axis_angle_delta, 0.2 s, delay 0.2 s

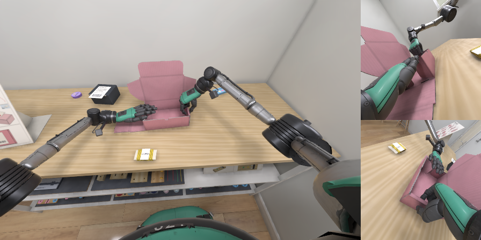R 555 -119 49, 2 -5 -100, 5 100 -4, 0, tips 16 40 121, 17 58 123, 7 45 59, -10 43 56, -22 42 51. L 546 112 1, 2 -62 -79, -17 78 -61, 27, tips 50 -107 72, 26 -143 97, 4 -153 102, -18 -145 97, -40 -123 83. Base. Head -8 43. Camera 111 -10 488, 67 -11 -74, -14 -99 1

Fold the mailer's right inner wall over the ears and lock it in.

right position: 0.1 -0.7 -2.2; rotation: -0.51 0.86 -0.09 1.9; thumb: 0.2 1.6 -0.7; index: 0.2 -2.1 -0.9; middle: 0.0 0.0 0.4; ring: 0.0 0.0 0.0; little: 0.0 0.0 0.0
left position: 0.2 0.0 -1.2; rotation: 1.00 0.07 -0.07 1.1; gripper: 3.1; thumb: 0.0 0.4 0.7; index: 0.0 0.0 0.0; middle: 0.0 0.0 0.0; ring: 0.0 0.0 -0.1; little: 0.0 0.2 0.3
head: 0.1 0.0
